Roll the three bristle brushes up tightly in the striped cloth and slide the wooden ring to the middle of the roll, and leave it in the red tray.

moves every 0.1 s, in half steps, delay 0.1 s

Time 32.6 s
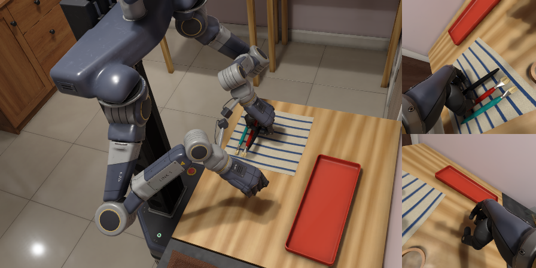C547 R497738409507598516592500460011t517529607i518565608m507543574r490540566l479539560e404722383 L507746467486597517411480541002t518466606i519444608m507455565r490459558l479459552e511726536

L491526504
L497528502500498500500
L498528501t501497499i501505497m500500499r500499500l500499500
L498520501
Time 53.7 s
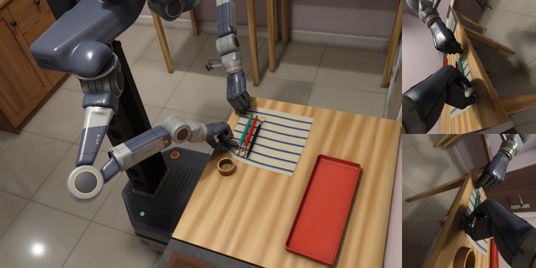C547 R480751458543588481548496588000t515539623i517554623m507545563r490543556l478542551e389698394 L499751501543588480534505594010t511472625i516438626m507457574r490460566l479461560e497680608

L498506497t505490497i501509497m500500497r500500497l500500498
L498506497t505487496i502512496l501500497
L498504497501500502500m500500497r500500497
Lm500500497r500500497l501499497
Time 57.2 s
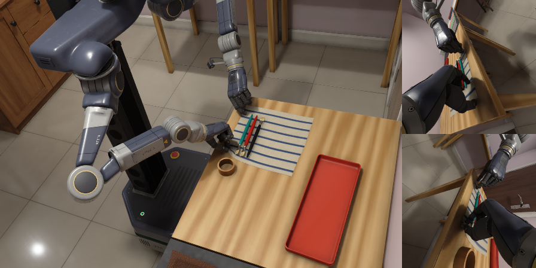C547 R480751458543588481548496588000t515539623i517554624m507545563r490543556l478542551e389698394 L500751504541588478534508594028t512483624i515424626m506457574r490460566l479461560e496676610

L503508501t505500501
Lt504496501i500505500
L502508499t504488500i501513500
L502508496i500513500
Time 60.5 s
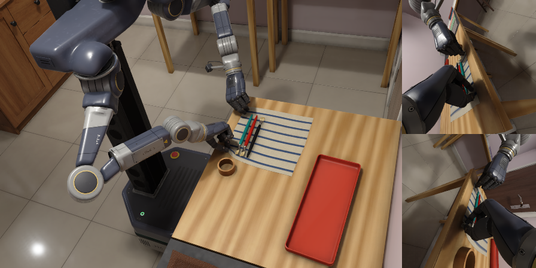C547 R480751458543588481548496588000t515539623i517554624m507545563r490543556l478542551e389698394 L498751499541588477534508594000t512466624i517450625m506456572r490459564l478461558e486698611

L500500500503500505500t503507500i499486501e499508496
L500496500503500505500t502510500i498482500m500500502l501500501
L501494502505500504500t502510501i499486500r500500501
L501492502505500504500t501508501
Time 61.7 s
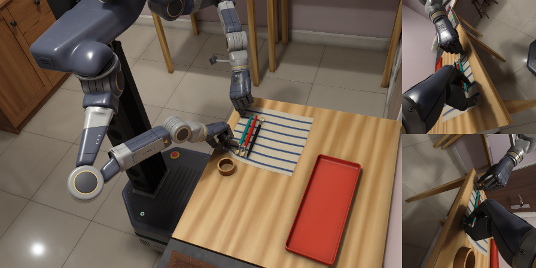C547 R480751458543588481548496588000t515539623i517554623m507545563r490543556l478542551e389698394 L499749500526596488533503594019t515477624i515430625m506456575r490459566l479461560e491696607

L502498503507500514500
L502500503507500514500
L504498502507500514500e517488486
L504498502506500513500
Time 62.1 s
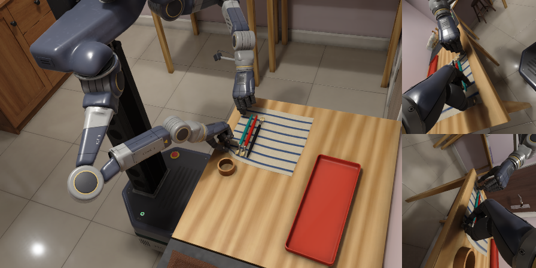C547 R480751458543588481548496588000t515539623i517554623m507545563r490543556l478542551e389698394 L500749501515599493533502594019t515477624i515430625m506456575r490459566l479461560e494694605

L501500502505500511500
L499506503504500507500
L501510502
L498512501
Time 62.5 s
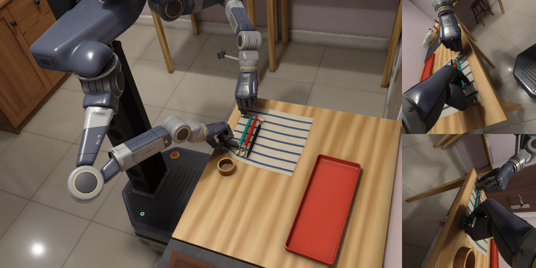C547 R480751458543588481548496588000t515539623i517554623m507545563r490543556l478542551e389698394 L500750501508600497533500595019t515477624i515430625m506456575r490459566l479461560e497692603

L498512501
hold
hold
L499506498t500492500i500508500
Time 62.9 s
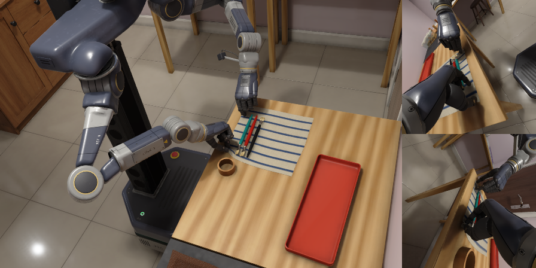C547 R480751458543588481548496588000t515539623i517554624m507545563r490543556l478542551e389698394 L500751501508600497533501595019t515477624i515430625m506456575r490459566l479461560e496693603

L498504497t500488500i501511500
Lt500487500i501511500
L499504498t501495499i501505499m500500499
L499506498t501492497i501509497m500500497r500500498l500500498
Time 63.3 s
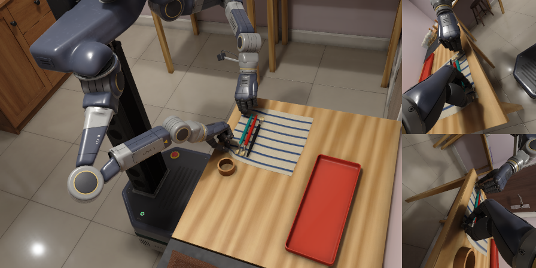C547 R480751458543588481548496588000t515539623i517554624m507545563r490543556l478542551e389698394 L500751500508600496533501594004t515466625i516439626m506456575r490459566l479461560e497693602

L497504499t501489496i501512496r500500497
L497504499m500500497r500500497l501500497
L498502497t501494499m500500497r500500497
L498502497m500500497r500500497l501500498
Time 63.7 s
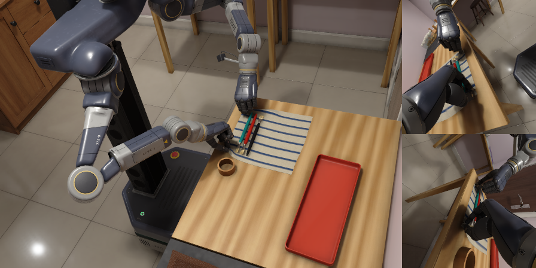C547 R480751458543588481548496588000t515539623i517554624m507545563r490543556l478542551e389698394 L499751500508600497533501594000t515462623i517446624m506456571r490459563l479461557e497694601

L498502497i501505498m500500497r500500497l500500498
L498502497i501506498m500500497r500500497l500500498
L498502497m500500497l500500498
L498502497m500500497r500499497l500499498
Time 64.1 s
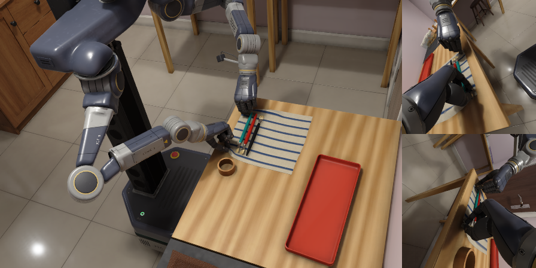C547 R480751458543588481548496588000t515539623i517554623m507545563r490543556l478542551e389698394 L499751499508600497533500594000t515462623i517446624m506456567r490460560l479460554e498694601

L497502495t501493498m500500497l500499498
Lm500500497l500499498
Lm500499498r499499499
L498502501r499499499l500499499
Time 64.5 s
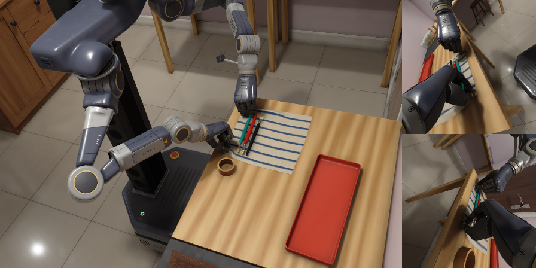C547 R480751458543588481548496588000t515539623i517554623m507545563r490543556l478542551e389698394 L499751498508600497533500594000t515462623i517446624m507455563r490458557l479459552e498694600

hold
Lr500499499
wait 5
L500500500
R500494500 L502492499
R502484499501500502500 L503480498e508486497
R506478498503500505500t501505499i500496499 L509470496499500503500i501507498e511480495
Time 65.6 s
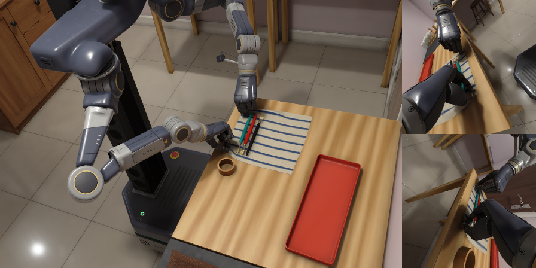C547 R480751458543588481548496588000t515539623i517554624m507545563r490543556l478542551e389698394 L499750498508600497533500594000t515461623i517446624m507455563r490457556l478458551e498694600

R508476497504500509500t501501500i500499500 L511470495501500504500
R509478496505500511500t501500500i500501500m500500502r500500502l500499501 L508480497t501493498
R508482497505500511500t501501500m500499503l501499502 Lt501492498
Rm500499503r500499503
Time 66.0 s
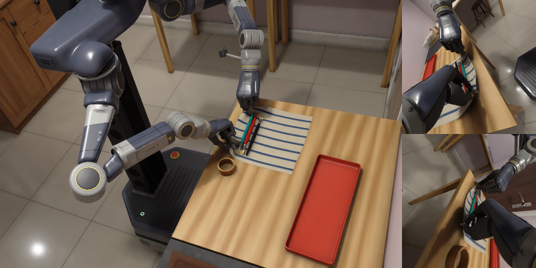C547 R482746457537591483548496588000t515539623i517554624m507545563r490543556l478542551e395692391 L501745497506600497533501594000t515462623i517447624m507455563r490457556l478458551e500690599

R500496500i500499500l501499502 Li501507497
Rm500500501 Lt501491497i501508497
Rm500500501
hold
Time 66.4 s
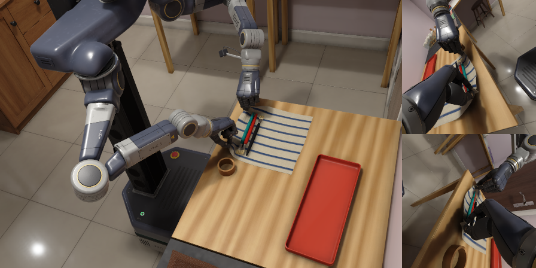C547 R483745457535592485548497588000t515539623i517555624m507544566r490542559l479540554e397689390 L501745497506600497533501594000t515461624i516446624m507455563r490457556l478458551e500690599

R498500501501500502500 L500500500501500502500
R502498499504500509500 L506496498504500507500
R505496497506500516500e530472492 L512494497507500514500
R508494494509500521500 L517492493510500522500
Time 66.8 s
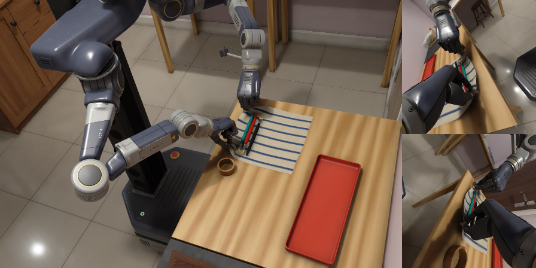C547 R483745457532594486548497588000t515539623i517555624m507544567r490542560l479540554e398688390 L502745497504600499533500594000t515461624i516446624m507455563r490457556l478458551e501690598

R510494493511500524500 L519490492512500525500
R511494495512500525500 L519490492512500525500
R509494496512500525500 L517492493509500525500
R509494496512500525500 L514496493509500525500
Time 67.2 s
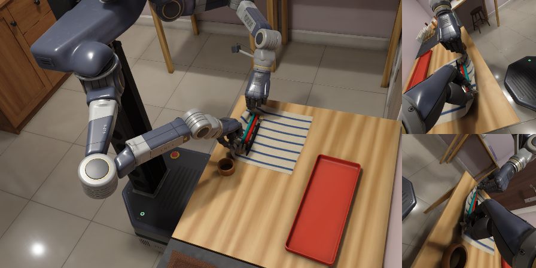C547 R484744456515599493549498587000t515539623i517555624m507544567r490542560l479540554e405683389 L505743496486599507533498594000t515461624i516446624m507455563r490457556l478458551e505689591

R510494493512500525500 L514500493512500525500e519496456
R510494493511500527500 L513502494512500525500
R509494496511500527500e541496507 L514500496511500524500
R509496496511500524500e539498508 L512500497511500524500
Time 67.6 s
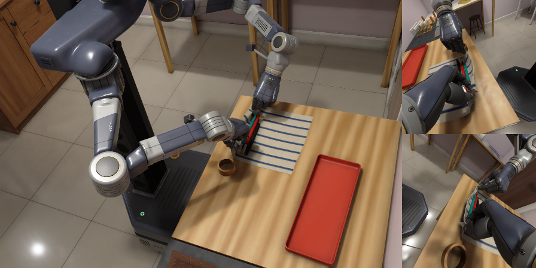C547 R486743455495600502549500587000t515539623i517555624m507544567r490542560l479540554e413684390 L508742494467593515533497594000t515461624i516446624m507455563r490457556l478458551e509689582

R511496495511502524500 L511502495512500525500
R512498492511500527500 L513504494512500525500
R512500492511500527500 L516506494512500525500
R513502494512500525500 L519508492512500525500
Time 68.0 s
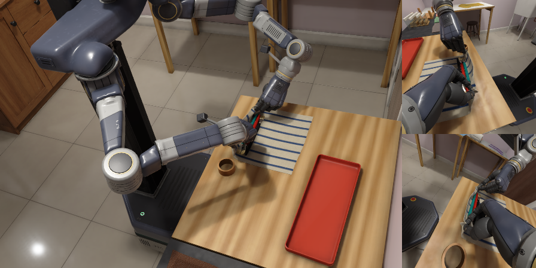C547 R488742454476597511549502587000t515539623i517555624m507544567r490542560l479540554e421684392 L510743493450583523534495594000t515461624i516446624m507455563r490457556l478458551e511691572

R514502496511500524500 L521510491511500524500
R511502495511500524500 L522516490509500521500
R511502495511500527500e543504522 L522522490507500514500
R513504494511500527500e548506525 L514514493504500507500
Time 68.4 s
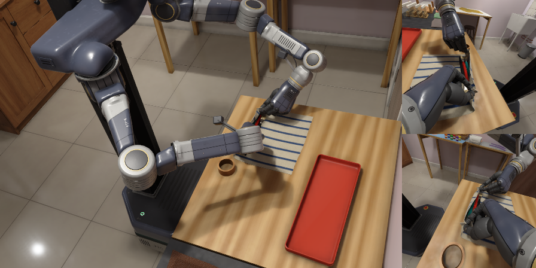C547 R490743452459589519548504588000t515539623i517555624m507544567r490542560l479540554e429687395 L515745492436571529535494593000t515461624i516446624m507455563r490457556l478458551e512693558

R514506493511500524500e547506527 L504504499
R517508493511500524500
R521510491509500525500
R523516492507500522500
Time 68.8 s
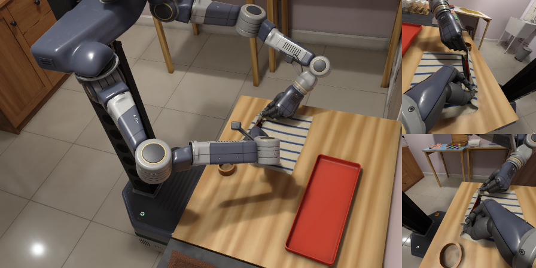C547 R493743451442577527547505588000t515539623i517555624m507544567r490542560l479540554e439688401 L517747491433568530536493593000t515461624i516446624m507455563r490457556l478458551e511693552

R525520491506500516500
R514514493503500508500
R503504498501500502500
hold
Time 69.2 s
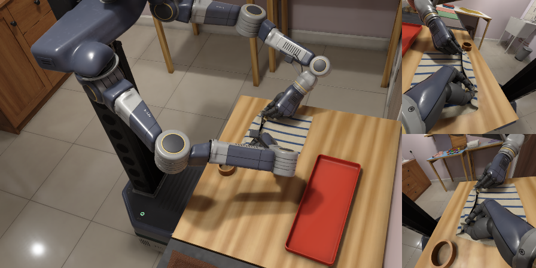C547 R498747449433568530546507588000t515539623i517555624m507544567r490542560l479540554e448691409 L517747491433568530535493593000t515461624i516446624m507455563r490457556l478458551e511693552

hold
hold
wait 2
L496498501
hold
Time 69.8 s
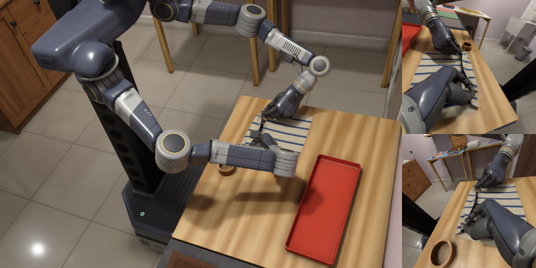C547 R498747449433568530546506588000t515539623i517555624m507544567r490542560l479540554e448691409 L517747491433568530535493593000t515461624i516446624m507455563r490457556l478458551e511693552

hold
hold
Rt500499500i499500500m500500501r500500501 Lt501493498i501507498m500500501r500500501
Rt500496501i499504501m500500502r500500502l500500502 Lt501500499i500500499m500500503r500501502l501502502
Rt500492501i499508501r500500504 Lt500507500i499492500m500503507r500502505l500501504
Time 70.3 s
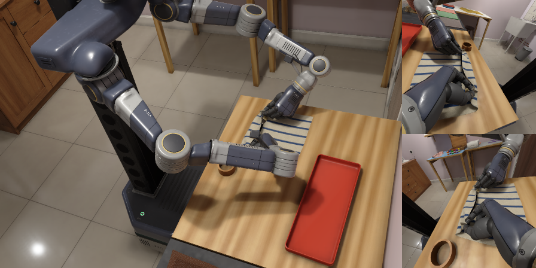C547 R498747449433568530546506588000t515539623i516555624m507544567r490541560l479540554e448691409 L517747491433568530535493593000t515461624i516446625m507455563r490457556l478458551e511693552

Rt500491501i499508501m500500502r500501504 Lt500509501i499490501m500502509r500502508l500502505
Rm500500502r500500502l500500502 Lt500508501i499491501r500501507
Rt500497500m500500502r500500502 Lm500499504l500500502
Rm500500502l500500502 Lr500500502l501500502
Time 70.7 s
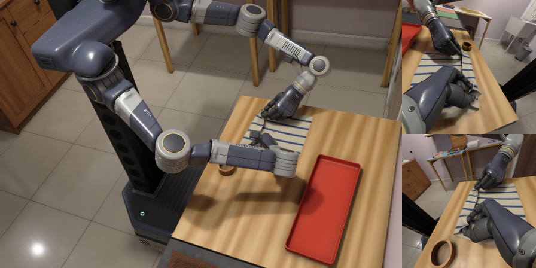C547 R498747449433568530546506588009t515530624i515563625m507544570r490542564l478540557e448691409 L517747491433568530535493593007t515469624i516437625m507457572r490460564l478461556e511693552

Rm500500502r500499501
R497494499498500497500m499500502r500499501 L499494503498500497500l500500502
R499488496496500491500m499500502l501499501 L504488502494500492500l500500502
R502484492494500484500m500500502 L508484504493500486500
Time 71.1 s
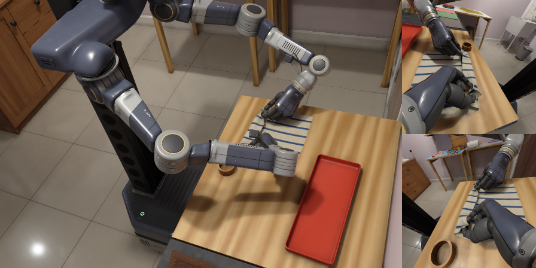C547 R498746449435570529547506588010t515529624i515564625m506544573r490541566l478540559e448691409 L517746491435570530535494593010t515471624i515436625m507456574r490460566l478461559e511693553

R502482492493500483500 L508482504493500483500e508480526
R499478488492500481500m500500501 L509478511491500479500t500497500i500502500
R496472483489500476500 L511472519489500476500t501492498i501506498m500500498r500500498l500500498
R496464479484500470500e454462461 L514464529486500471500t500498500i500501500m499500500r500499500l501500500
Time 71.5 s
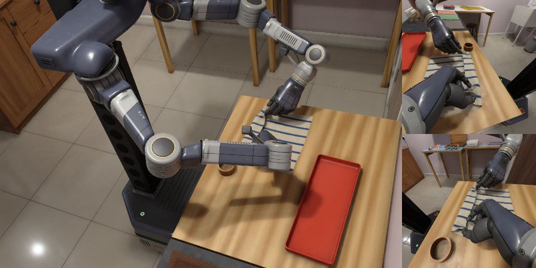C547 R499743446445580525547505588010t515529624i515564625m506543574r490541566l479539559e443688404 L520742492445580525535494594008t515469624i516437625m507456574r490460566l479461560e513689560

R495456474482500462500 L521456534482500462500t499503501i499498501r500500501
R517464472482500459500 L537464516482500459500t499505501r500500501l500500501e496470555
R555482475483500461500 L560482482483500461500m500500501e504478502
R585500477486500464500 L574500453484500465500e510488464
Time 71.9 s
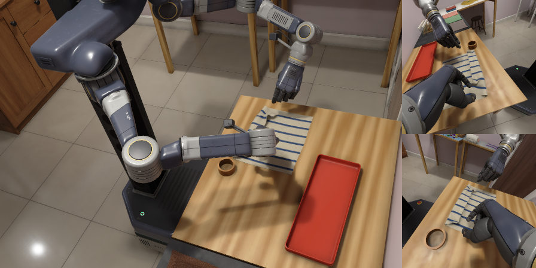C547 R503735440470594513548503587010t515529624i515564625m506543574r490541566l479539559e433680396 L528735496470594514533497594009t515470624i515436626m506456574r490460566l479461560e512684576

R597508476485500467500 L582508443485500467500e510496450
R590516480486500468500 L574516446486500468500e507504450
R579524485488500472500 L563524451487500473500e502508453
R554534490491500479500 L542534465491500479500
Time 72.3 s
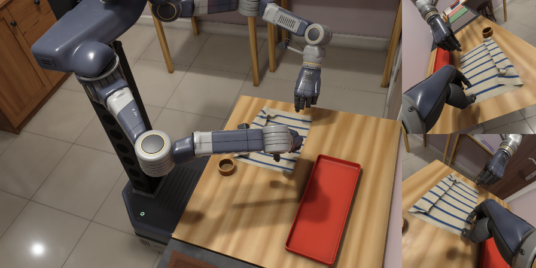C547 R524738434494600503549500587010t515529624i515564625m506543574r490541566l479539559e440680400 L546738483493600503533499594010t515471624i515436626m506456574r490460566l478461560e514682567

R525540498 L518540483495500489500
R506532501 L502532496
L498514501
hold
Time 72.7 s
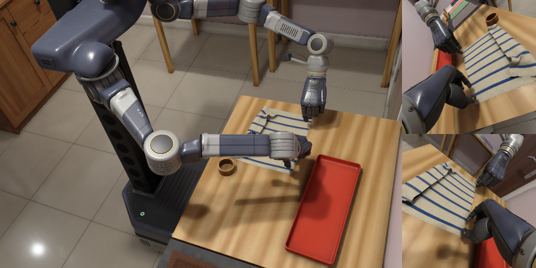C547 R530746434500600500549500587010t515529624i515564625m506543574r490541566l479539559e444684403 L550746480500600500533500594010t515471624i515436626m506456574r490460566l478461560e513686562

hold
hold
R496512505500504500500t500496500i500505500 L500512500500502500500t500503500i500496500
R494524506500506500500t500495500 L502526499500506500500t500505500i500495500
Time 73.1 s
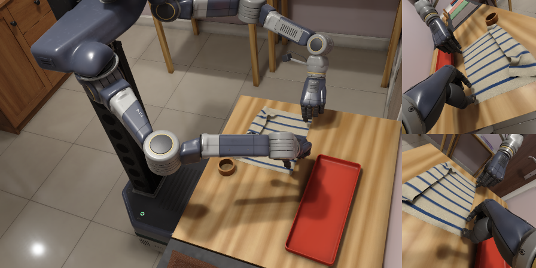C547 R530746434500600500549500587010t515529624i515564625m506543574r490541566l479539559e444684403 L550746480500600500533500594010t515471624i515436626m506456574r490460566l478461560e513686562

R493526504500504500500 L500526500
R495520503 L497520499
R497512502 L498510501
hold
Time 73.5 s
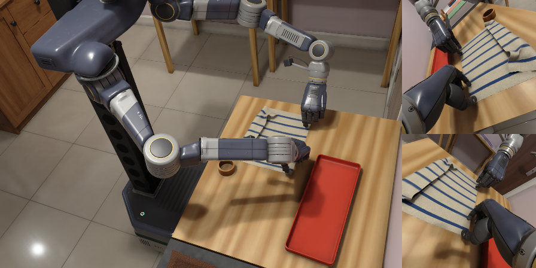C547 R529751434500600500551500586017t515524624i515569625m506544574r490541566l479539559e443687403 L551751479500600500535500594017t515476624i515432625m506456574r490460566l478461560e513689559

hold
R498504504t500504500i499496500 L497504499t501495500i500504500
R499504506 L496502498i500505500
R500504507i500495500 L496502498t500495500i500505500
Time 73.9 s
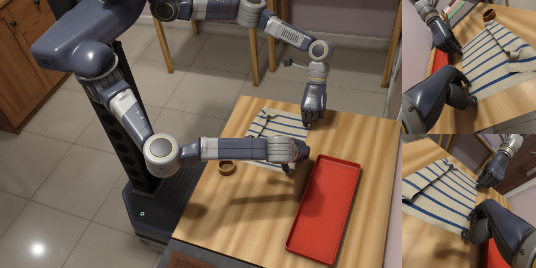C547 R529751435500600500551500586015t515526624i515567626m506544574r490541566l479539559e443687403 L551751479500600500535500594014t515473624i515433626m506456574r490460566l478461560e513689559

R501504504t501504500i501494500 L496504498t500496500i500506500
R501504504i501494500e508496504 L496504498t500496500i501506500
R499504506t500504500i501494500 Lt500496500i501506500
R498504504t500504500i501493499 L497504499t500496500i501507500
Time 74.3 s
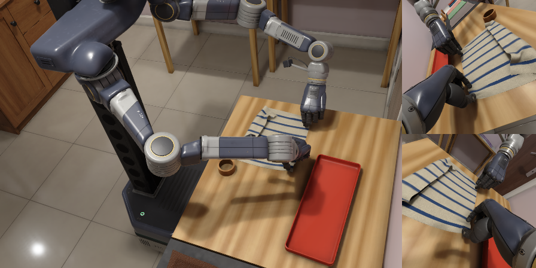C547 R530751436500600500551499586008t515530624i515562626m506543574r490541566l479539559e444687404 L550751478500600499535501594006t515468624i515438626m506456574r490460566l478461560e513689559

R498504504i501493499 L497504499t500496500i501507499
R498504504t500504500i501493499 L496504501t500496500i501508499
R499504503t500504500i501494500 L496504501t500495500i501508499
R499504503t500504500i501494500 L497504499t500495500i501507499
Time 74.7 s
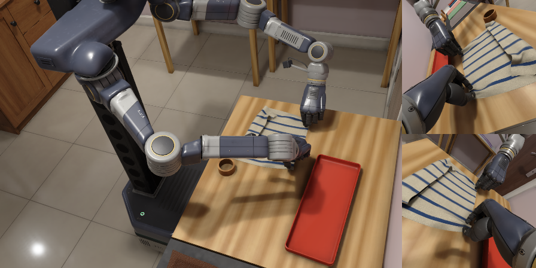C547 R530751436500600501551499586002t515534624i516557626m506543574r490541566l479539559e444687404 L550750477500600499536501593000t515464625i516444626m506456574r490460566l478461560e513689558

R498504504t500504500i501493499 L497504499t499495500i501508498
R498504504t500504500i501493498 L497504499t500494500i501507498
R499504506t500504500i501493498 L497504499t500493499i500503499
Rt500505500 L497504499t501493498i501506498
